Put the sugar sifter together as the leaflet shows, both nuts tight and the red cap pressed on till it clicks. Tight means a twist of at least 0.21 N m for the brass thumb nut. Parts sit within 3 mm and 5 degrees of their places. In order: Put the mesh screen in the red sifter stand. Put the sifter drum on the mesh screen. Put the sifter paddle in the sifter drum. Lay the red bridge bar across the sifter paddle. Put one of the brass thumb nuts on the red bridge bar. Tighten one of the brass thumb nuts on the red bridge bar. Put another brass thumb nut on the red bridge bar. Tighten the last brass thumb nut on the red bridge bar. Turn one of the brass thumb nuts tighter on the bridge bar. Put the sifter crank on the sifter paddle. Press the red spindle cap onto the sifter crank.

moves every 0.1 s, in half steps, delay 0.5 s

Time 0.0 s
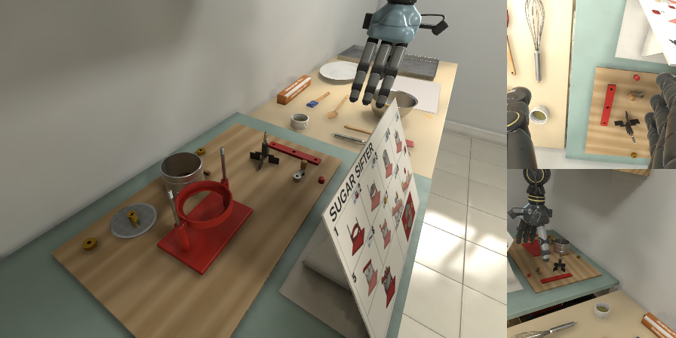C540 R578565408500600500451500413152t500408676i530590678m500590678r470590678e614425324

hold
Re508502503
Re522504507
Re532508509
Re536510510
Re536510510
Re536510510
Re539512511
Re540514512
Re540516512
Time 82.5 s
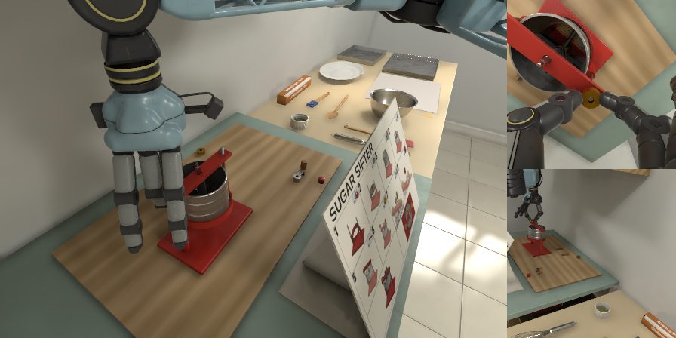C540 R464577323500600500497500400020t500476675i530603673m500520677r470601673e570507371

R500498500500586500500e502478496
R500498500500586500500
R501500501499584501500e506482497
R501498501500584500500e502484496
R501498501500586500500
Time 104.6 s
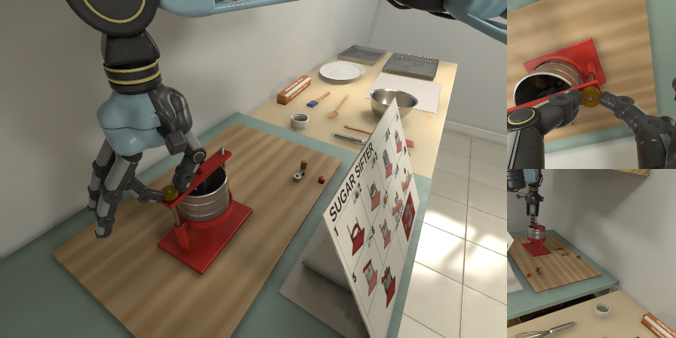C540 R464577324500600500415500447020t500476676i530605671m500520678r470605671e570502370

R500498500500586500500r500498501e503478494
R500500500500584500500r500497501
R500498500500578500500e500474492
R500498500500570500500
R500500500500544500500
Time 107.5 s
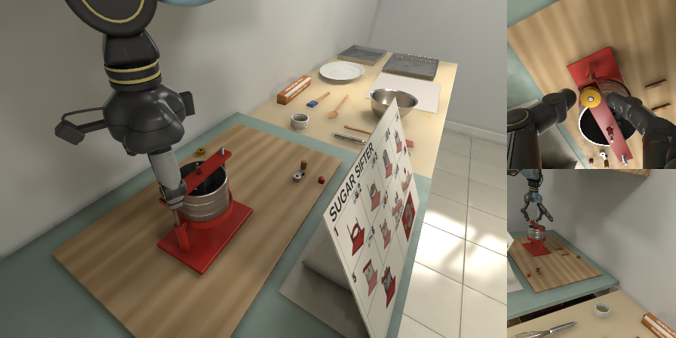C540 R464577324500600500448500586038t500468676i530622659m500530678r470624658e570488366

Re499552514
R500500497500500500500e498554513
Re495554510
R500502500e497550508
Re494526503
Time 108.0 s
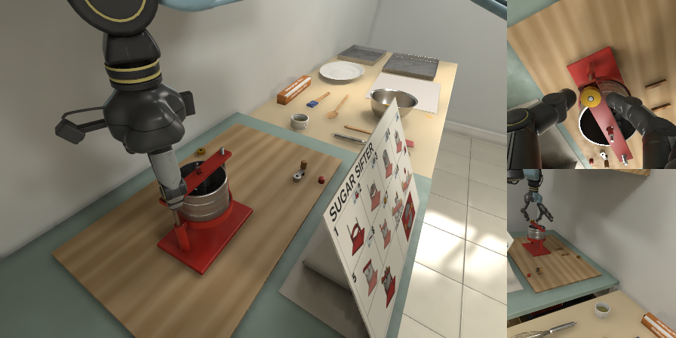C540 R464577324500600500449500586038t500468676i530625657m500530678r470623658e570498369

hold
hold
hold
R501476501
R500454503500496500500t500499500m500501500e499480496
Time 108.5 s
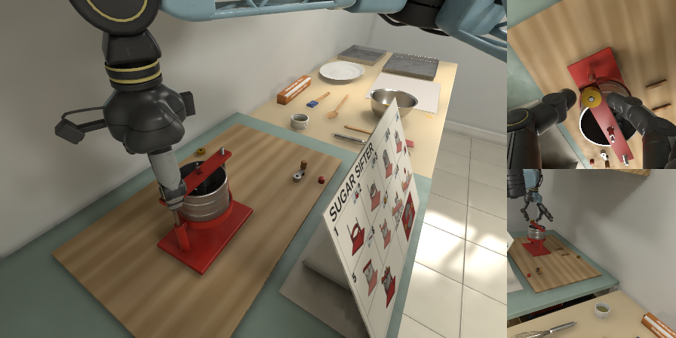C540 R464577324500600500449500586038t500468676i530625657m500530678r470623658e570509372

R496452517500486500500e500484497
R488472535500474500500e499496499
R483490564500458500500m500501500e503510503
R480506585500444500500e505522506
R482520600500440500500e507528507
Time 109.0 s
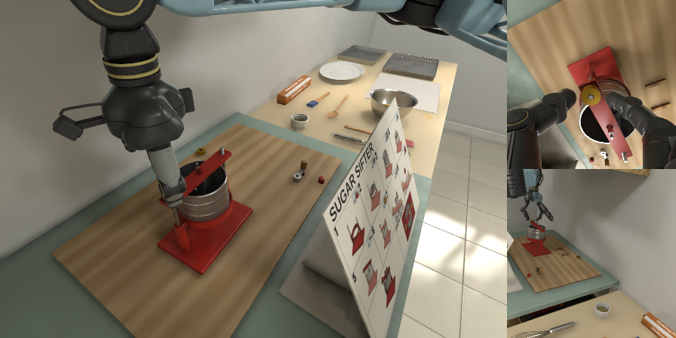C540 R464572324500600500448500585038t500468676i530625657m500530678r470623658e570507371

R488528600503440500500e510526508
R494532597503440500500e517528509
R501534596501440501500e514530509
R505538595501440501500e517530509
R512542594501440501500e522526510
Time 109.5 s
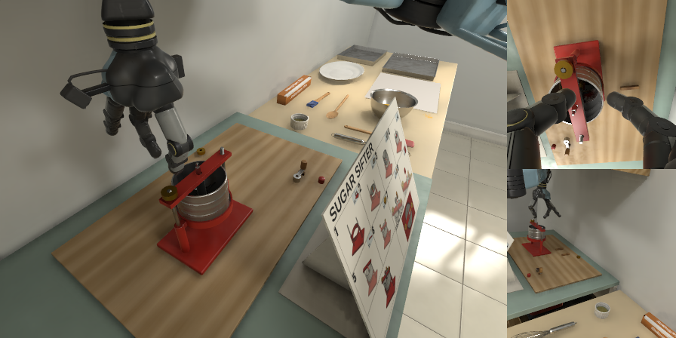C540 R460570339500600499422501562040t500467676i530625657m500531678r470623658e571509372

R516542593503440500500e525528510
R519546593503438500500e524528508
R518550592501438501500e522526507
R518550589501438501500e514530506
R511550587503440500500e504530502
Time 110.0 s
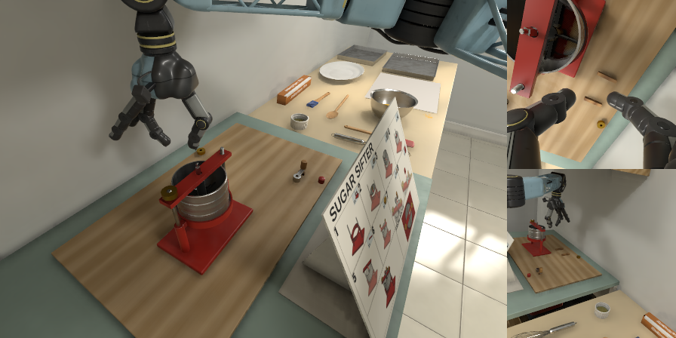C540 R460580367500600499400500506040t500467676i530625657m500531678r470623658e576519375

R501554585503440500500e493530498
R490556582503440500500e476528495
R479550581501440501500e462524488
R474550572503448500500e448526485
R469540558503460500500e446518482
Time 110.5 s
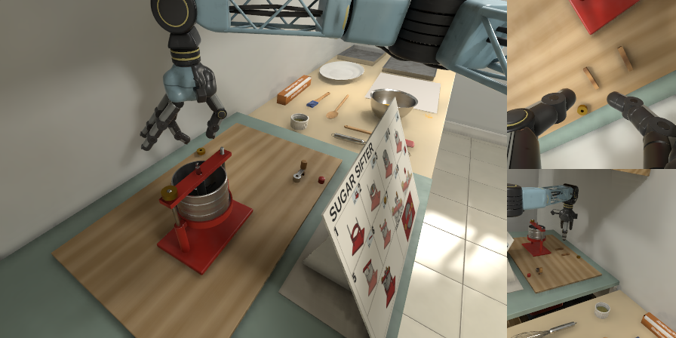C540 R465593391500600499413500451040t500467676i530625657m500531678r470623658e579526376

R475526538504474502500e461512487
R486508518504488502500
hold
R499498499
hold
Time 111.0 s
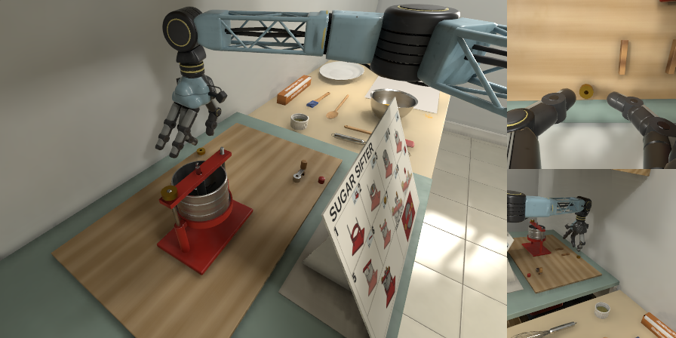C540 R461606410501600499443499418040t500467676i530625657m500531678r470623658e572532374

R500500500500500500500
R500500500500502500500
R497514500500514500500
R496532498499530501500
R496548498499532501500
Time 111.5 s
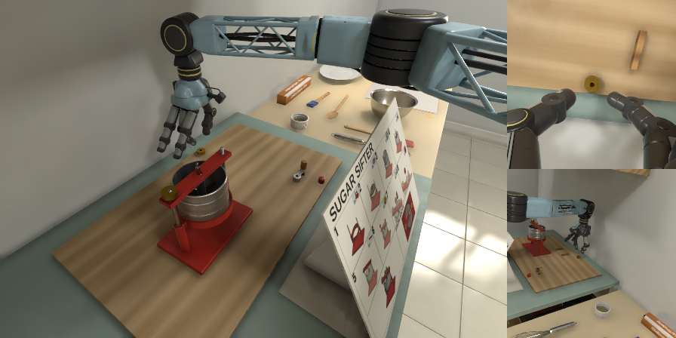C540 R458608413500600500450500413040t500467676i530625657m500531678r470623658e567534372

R497552500500526500500e493532495
R499546499500514500500e499530496
R499534499e500524497
R500518500e501508499
R500506500e500502500
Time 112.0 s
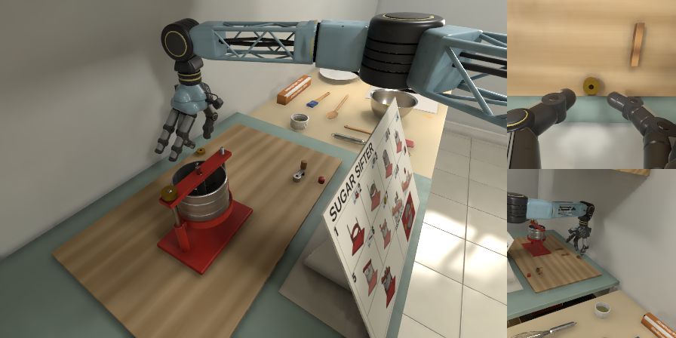C540 R458614413500600499437499423040t500467676i530625657m500531678r470623658e566537371

hold
R500502500500500500500
Rt500501500m500498500
Rt500505500m500495500
hold
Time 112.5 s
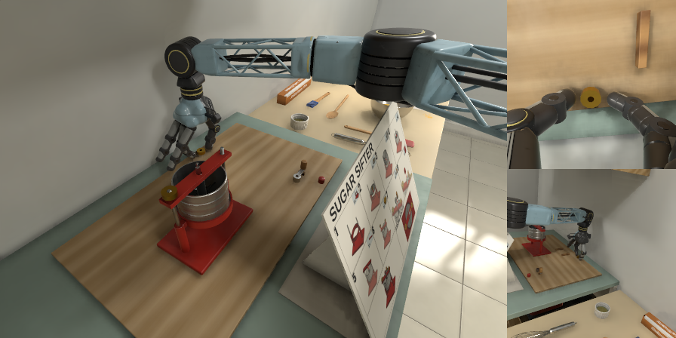C540 R457621413500600500432500427040t500467676i530625657m500531678r470623658e565541371

Rt500505500m500495500
Rt500505500m500495500
Rt500505500m500495500
Rt500505500m500495500
Rt500506500m500495500
Rt500502499m500497499
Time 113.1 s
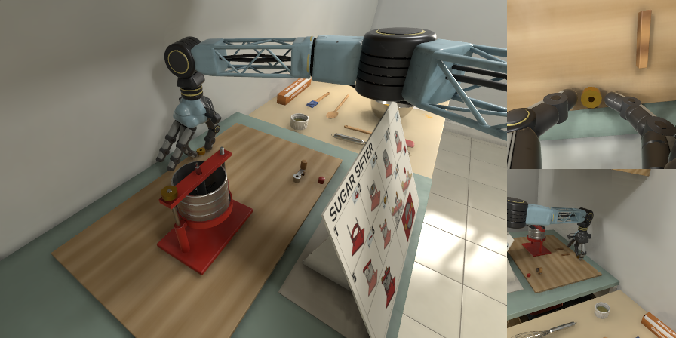C540 R458621413500600500432500427033t500470676i530625657m500526678r470623658e565541371

R499504499t500506498i500497503m500491497r500499500
Rt500510496i500493506m500485494r500495504
Rt500512496i500493506m500482493r500492507
Rt500512496i500492506r500493505
Ri500492506r500494504
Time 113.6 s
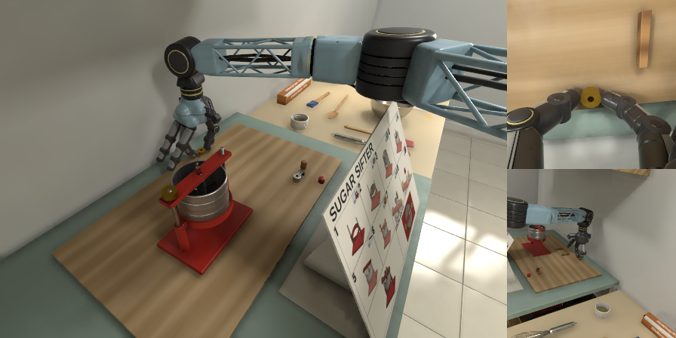C540 R458621413500600500432500427025t500474677i530625657m500522679r470623658e565541371

Ri500492506r500495503
Ri500492505r500492505
Ri500492505r500492505
R497500497i500492505r500492504
R497480497499494501500i500492504r500495503
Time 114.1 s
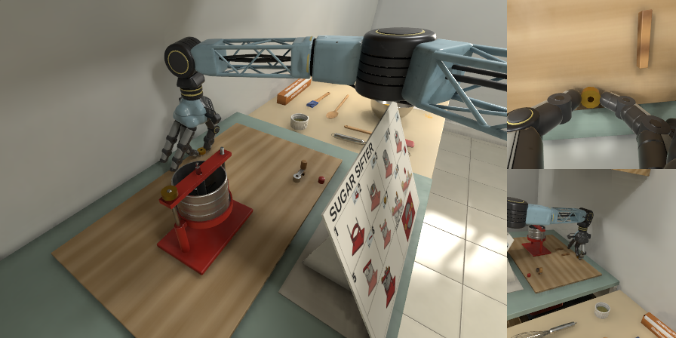C540 R458621413500600500432500427023t500475676i530615665m500521678r470612667e565541371

R497456497499486501500r500496502
R499426496500466500500i500496502r500496502e508464503
R496410487500446500500i500495502r500497501e504458504
R494404473500434500500e510452505
R496406460499432501500r500497501e511454506
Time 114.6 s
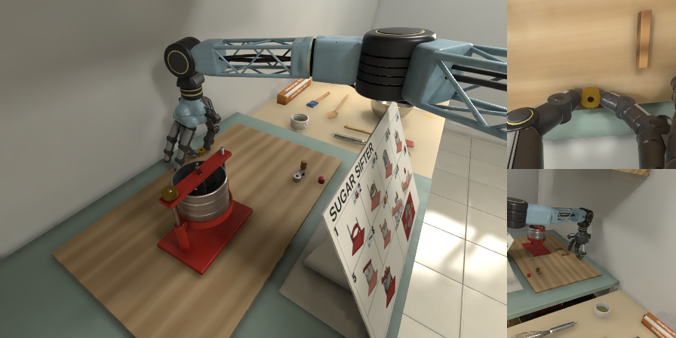C540 R457621413500600500432500426023t500475676i530604672m500521678r470602673e565541371

R501412450499434501500e519454507
R507422442499434499500e524460505
R515428433499432499500e524464508
R522428429499432499500e535464509
R531438427499434499500e541470509
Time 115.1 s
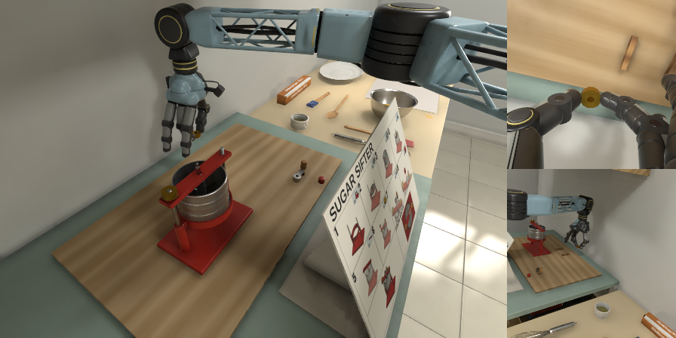C540 R456598408499600500474500403022t500475676i530595676m500521678r470597675e567529372

R534446424499434499500e538476509
R538452420496434498500e541480509
R544462417496434498500e541486509
R547476415499432499500e541494509
R547486412499432499500e538502509
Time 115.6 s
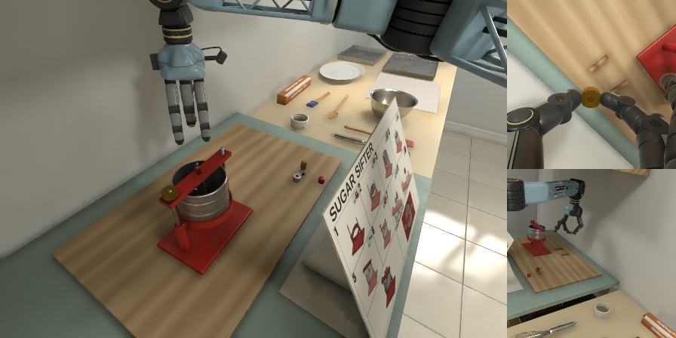C540 R461579391499600500535500406022t500475676i530595676m500521678r470595676e576519375

R550496412497434497500e536504508
R554506416497434497500e536510508
R549510426497442497500e527514506
R540510440499452499500e527512506
R524508464499472499500e514512504
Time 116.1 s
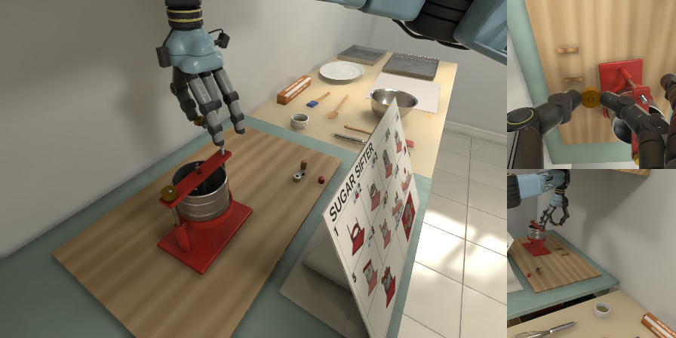C540 R471570371500600500579500439022t500475675i530595676m500521678r470595676e585516377

Re504508502
hold
hold
R501502513497500497500
R502504526
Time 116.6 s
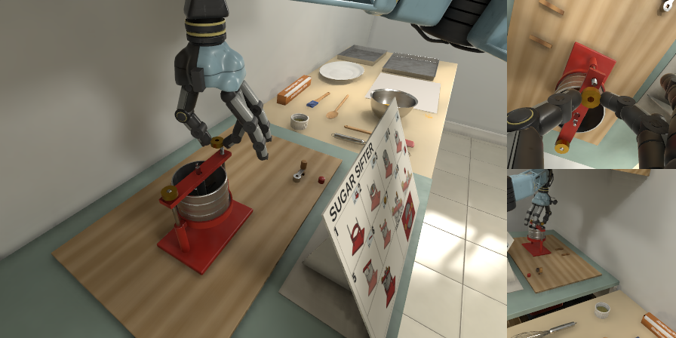C540 R483572352501600501599500488022t500475675i530595676m500521678r470595676e595518379

R502512523
R502518509
R500522500
R499522499
R500514500
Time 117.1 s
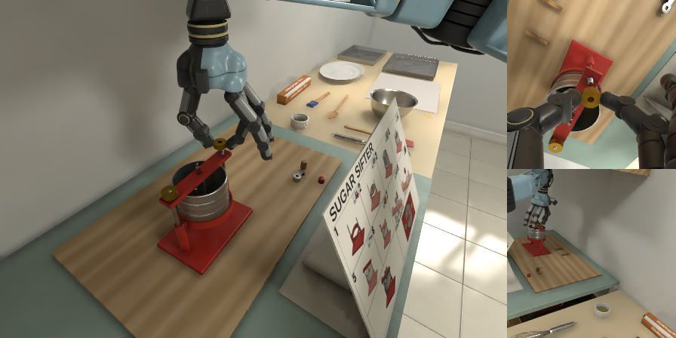C540 R483572354502600499599498488022t500475675i530595676m500521678r470595676e594519379

hold
hold
R500504497500520500500e497506500
R500504497500544500500
R500504497500564500500e503498500
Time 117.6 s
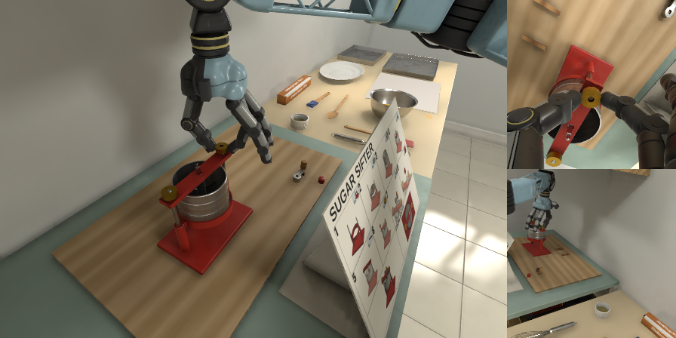C540 R484577356502600499599498488022t500475675i530595676m500521678r470595676e595520379

R499504499500576500500e503498500
R499504499501584501500e503498500
R499504499501586501500
R499504499500586500500e506490500
R500504500500584500500e499492499
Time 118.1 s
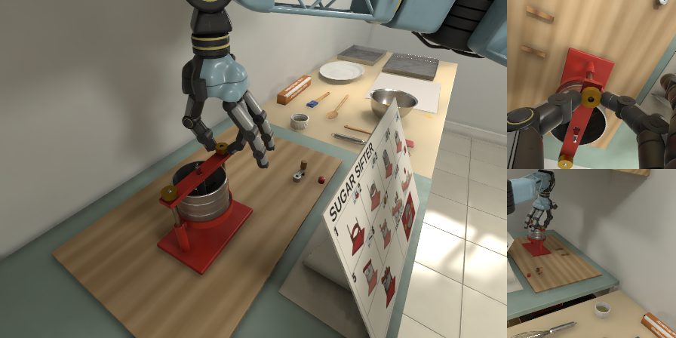C540 R484577355502600499592498461022t500475675i530595676m500521678r470595676e596520379

R500504500501584499500e499490499
R499502499501586499500e499488499
R499502499500586500500e503492500
R501502499500584500500
R501502499499584499500e501488499
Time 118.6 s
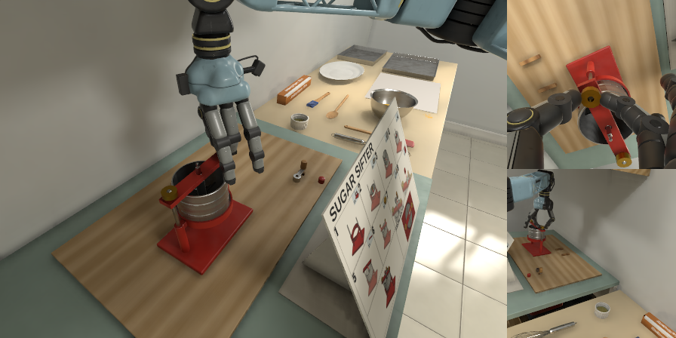C540 R483577355500600499540499408022t500475675i530595676m500520677r470595676e596517379

R499502499499586499500e501490499
R500502500500586500500e501490499
R501502499500584500500
R501502499500584500500e504488499
R500502500500586500500
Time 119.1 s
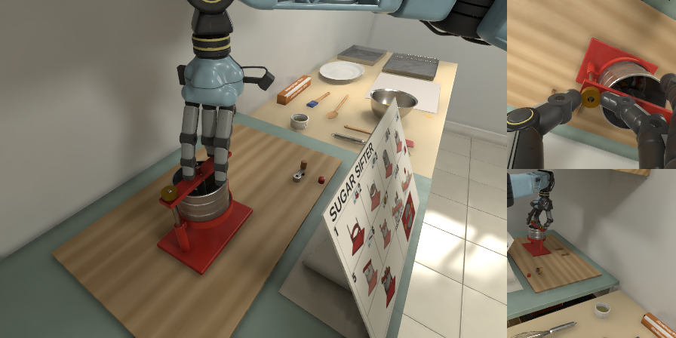C540 R483577356501600500465500406022t500475675i530595676m500520677r470595676e596514378

R499502499500586500500e501488499
R500502497500584500500
R501502499499584501500e504490499
R501502499500584500500
R500502500500584500500e500486497
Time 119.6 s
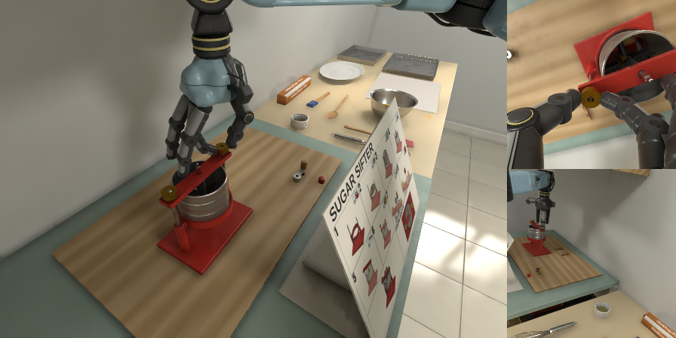C540 R483577356501600500409500458021t500475675i530595676m500520677r470595676e597510378

R499502499500586500500
R500502497499586501500e503486497
R500502497500584500500
R499502499500584500500e502482496
R500500500500584500500
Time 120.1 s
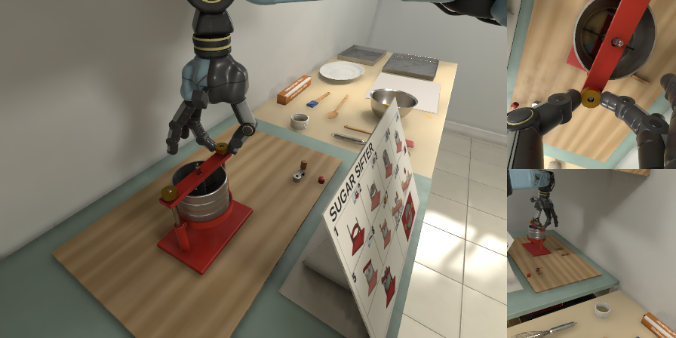C540 R483577356501600500406501533021t500475675i530595676m500520677r470595676e597505377

R501500499500584500500e502482496
R501500499500584500500
R501500499500584500500e500478494
R501500499500584500500
R501500499500584500500e499478493
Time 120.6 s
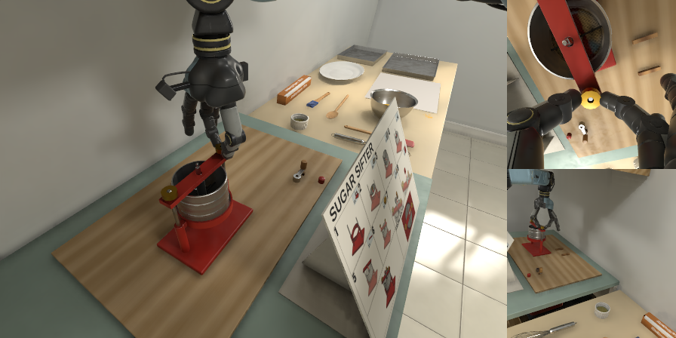C540 R483577356501600500449500586021t500476675i530595676m500520677r470595676e597500376

R500500497500584500500
R500500497499584501500e500474492
R500500497500582500500e498476491
R500500497500574500500
R499500499500560500500e496480493
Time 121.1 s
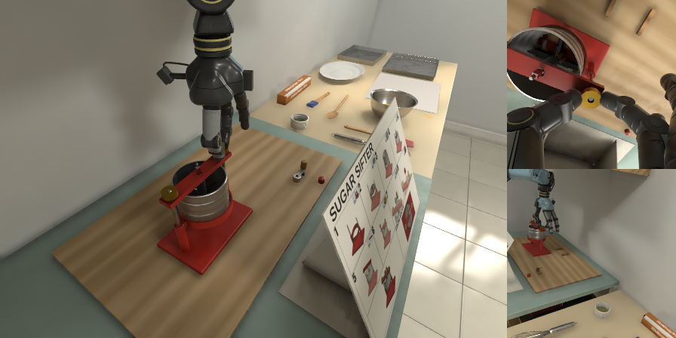C540 R484577356501600500524500597021t500476675i530595676m500520677r470595676e597494374

R500500500500534500500
R500500500
hold
R500500497500500500500
hold
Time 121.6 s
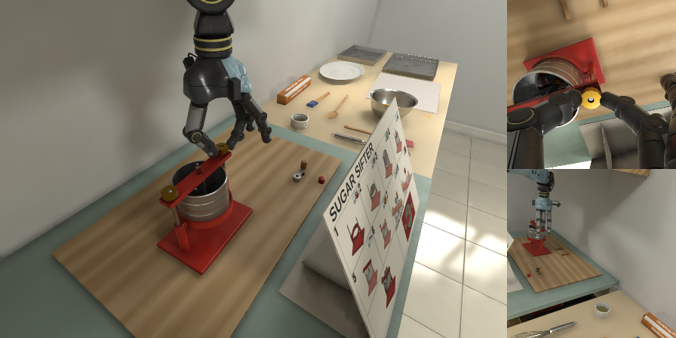C540 R484577356500600500582500557021t500476675i530595676m500520677r470595676e596487372

hold
R500500500t500508498m500487496
R500498500500498500500t500503499m500496499
Rt500499500m500501500
R500500500500492500500
R500500500499472501500t500499500e503514506
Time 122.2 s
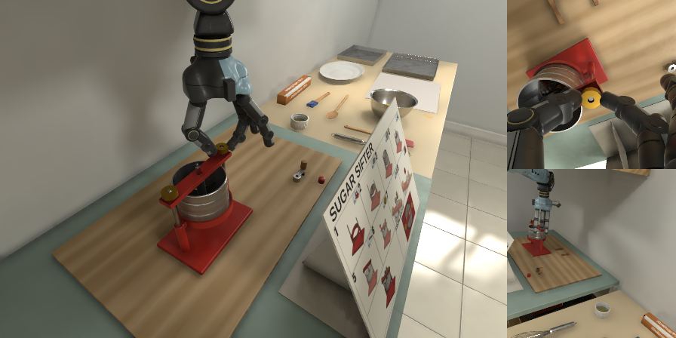C540 R484577356501600500588500548021t500476675i530595676m500520677r470595676e596485371

R500500500499448501500m500501500e505524509
R500500500500428500500t500497500m500502500e504528510
R499500501500418500500t500495500i500510495m500505500r500510495
R499500501500416500500t500495500i500519489m500506500r500517491e501528510
R500502500500416500500t500497500i500520488m500504500r500517490e501532510
R500502500500416500500t500499500i500518488r500516489e502530509
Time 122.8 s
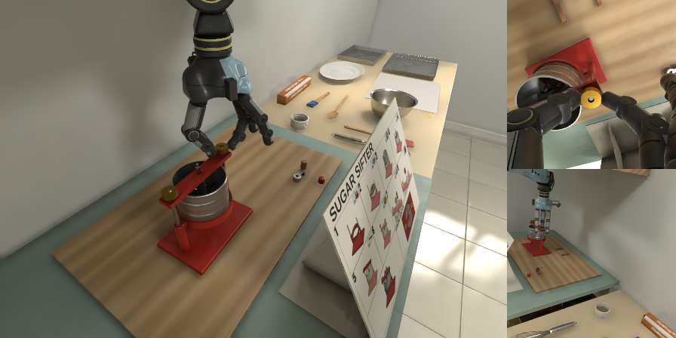C540 R484577356500600499580500560025t500474676i530595676m500523678r470595676e597488372

R499500499500416500500i500511492r500513490e501526507
R500498500500416500500i500508494r500510492e501524507
R500500500500416500500r500506495e501524507
R500500500500418500500
R500500500500418500500i500501499e500524506
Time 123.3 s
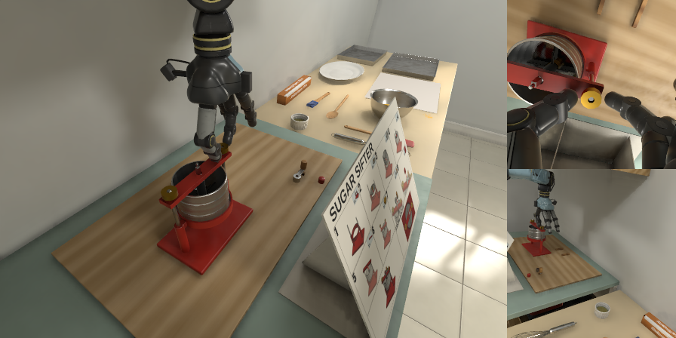C540 R484577356501600499517501599036t500469676i530614666m500528678r470612667e597495375

R499500499500416500500r500501499
R499502499500416500500e500526506
R499500499500416500500
R500500500500416500500e501524504
R500500500500416500500
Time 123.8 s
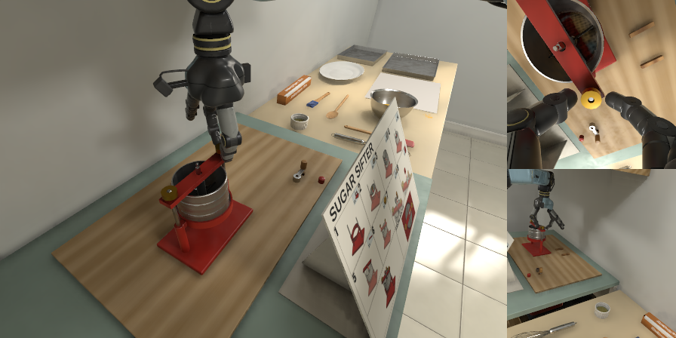C540 R483577356501600500443501582036t500469676i530624658m500529678r470624658e597501376

R501500499500416500500e501522504
R500498497500416500500
R500502500500416500500e497518503
R500500500500416500500e497520503
R501500499500418500500e500520503
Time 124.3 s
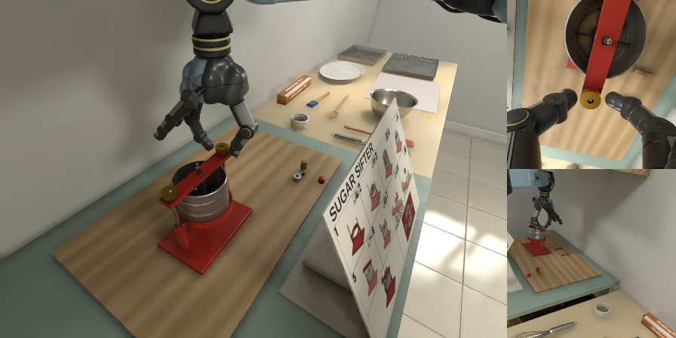C540 R483577356500600500402500519036t500469676i530625657m500529678r470624657e597507377

R501500499500418500500e496516501
R501500499500416500500
R500500500500416500500e496514501
R500498500500416500500e500518503
R500500500500416500500
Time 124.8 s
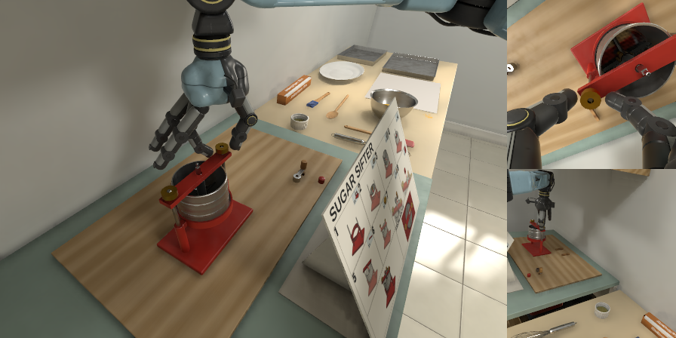C540 R483577355500600499417500444036t500469676i530625657m500529678r470625657e597512378

R500500500500416500500e499512501
R501500499500416500500e499516501
R500502500500416500500e499516501
R500500500501416501500
R500500500500418500500e501512501
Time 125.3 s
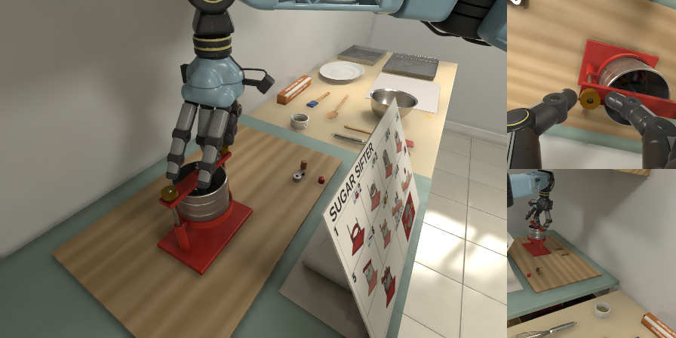C540 R484577355500600499480499402036t500469676i530625657m500529678r470625657e597515379

R500500500500418500500
R500500500500416500500e501514501
R500498500500416500500e501514501
R500500500500418500500
R500502500500420500500e497508500
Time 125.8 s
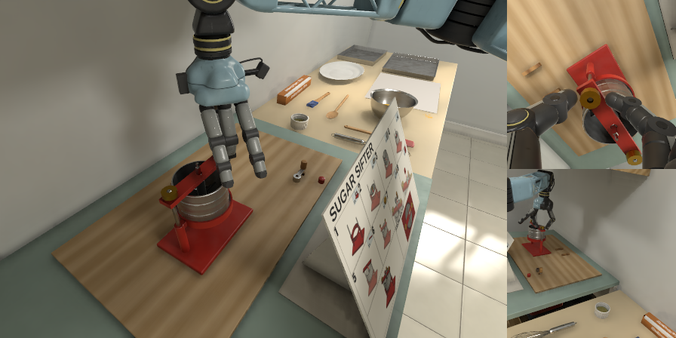C540 R484577355500600500554499416036t500469676i530625657m500529678r470625657e597519379

R501500499500432500500
R500500500499460501500
hold
R500500500500500500500
hold
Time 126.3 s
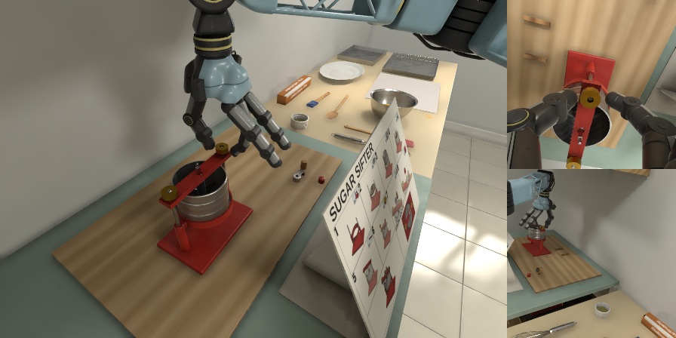C540 R484577356501600499597499477036t500469676i530625657m500529678r470625657e596521379

Rt500502500m500498500
R500498500t500505500m500495500
R500498500500502500500
Rt500505500m500495500
R500500500500502500500t500505500m500495500
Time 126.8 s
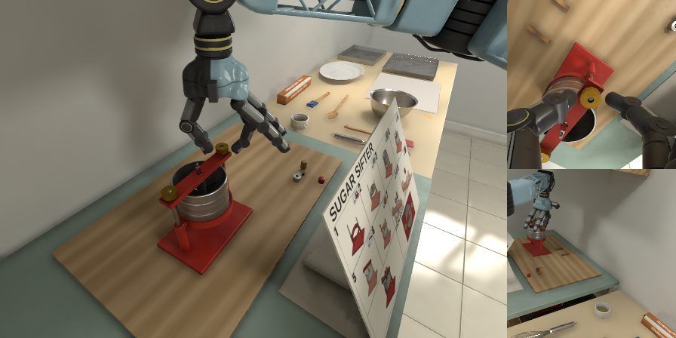C540 R484577356501600499600499502036t500469676i530625657m500529678r470625657e596522379

R500500500500502500500t500499500m500495500e497506500
R501500499500510500500t500501499m500498499e497506500
R501500499500530500500t500507498i500496503m500491497r500496503
R500500500500552500500t500513496i500493506m500484494r500493506e500496500
R500500500500568500500t500515495i500493506m500481492r500492506
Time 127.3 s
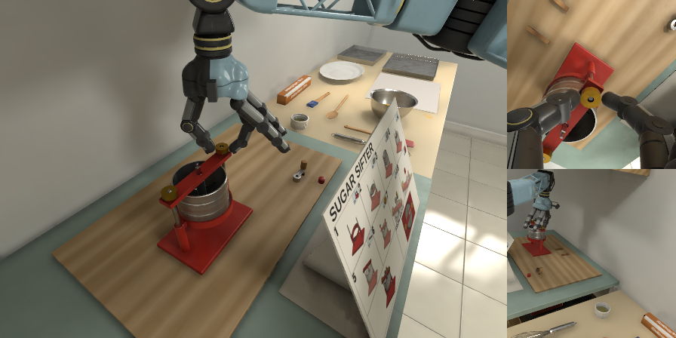C540 R484577356501600499600499501026t500474676i530625657m500523678r470625657e596521379

R500500500500578500500i500492506m500482493r500492506e503492500
R501498499501584499500i500492506m500481493r500492506e503492500
R500498500501584499500i500492506r500492505
R501498499500584500500i500492505r500492505e501488499
R501498499500584500500i500492505r500492505e499492499
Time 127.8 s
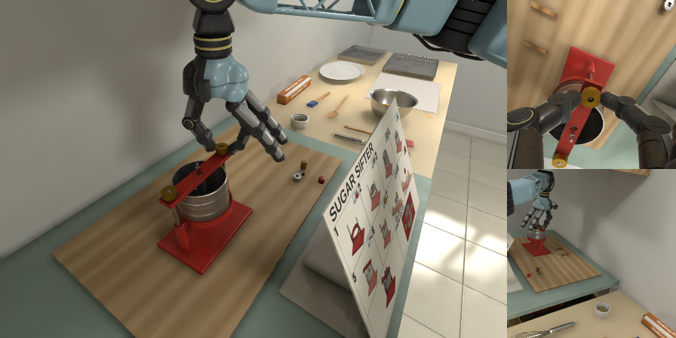C540 R484577355500600499594499467022t500475676i530619662m500521677r470619662e596521379

R501500499500582500500i500493504r500492505
R501498499500582500500i500492504r500492504e499488499
R501498499500584500500r500492504
R501500499499584499500i500494503r500493504e499490499
R501498499499584499500i500495502e499490499
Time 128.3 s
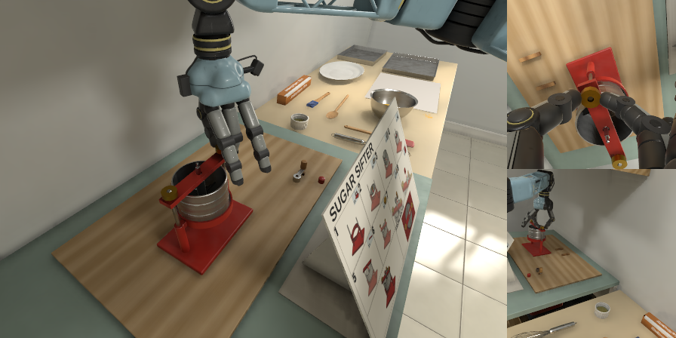C540 R483577355500600499551499414022t500475676i530608670m500520677r470608669e597518379

R501500499500582500500e499490499
R501500499500582500500
R501498499500584500500e504484499
R501498499500584500500e501488499
R501500499500584500500
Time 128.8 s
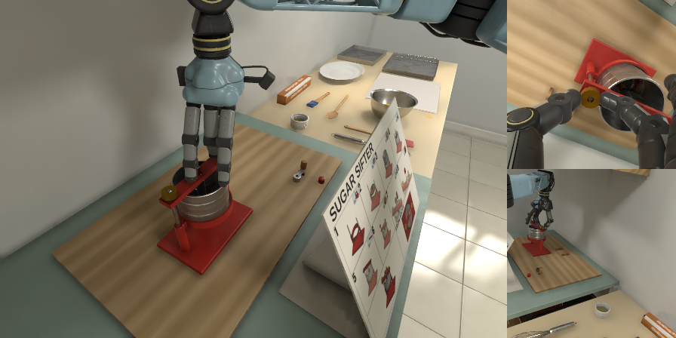C540 R483577356501600499470499405022t500475676i530597675m500520677r470596676e597515379

R501500499500584500500e500484497
R500498497499582499500
R501498499499582499500e500484497
R500498497500584500500e501488499
R500500497500584500500
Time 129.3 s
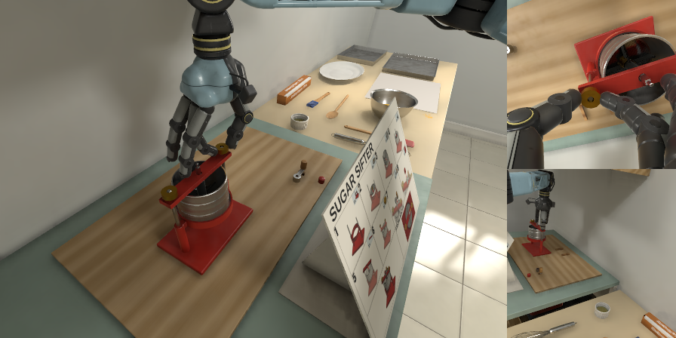C540 R483577356500600500416500446022t500475676i530595676m500520677r470595677e597512378

R500500497500584500500e499478496
R500498497500584500500e499482496
R500498497500582500500
R500500497500582500500e499480496
R500500497500584500500
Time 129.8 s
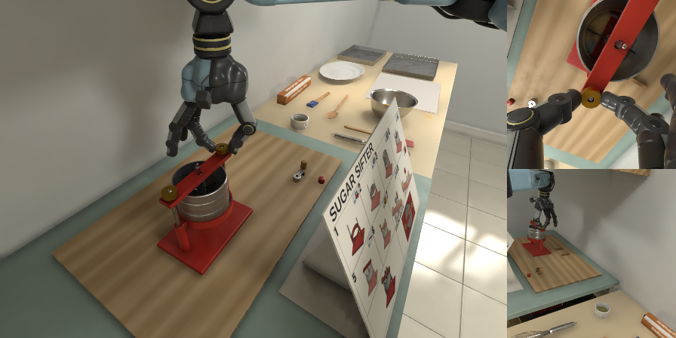C540 R483577356500600499404500527022t500475675i530595676m500520677r470595677e597506377

R500498497500584500500e502482496
R500498497500584500500
R499500499499582499500e500478494
R499498499500582500500e500478494
R500500500500584500500
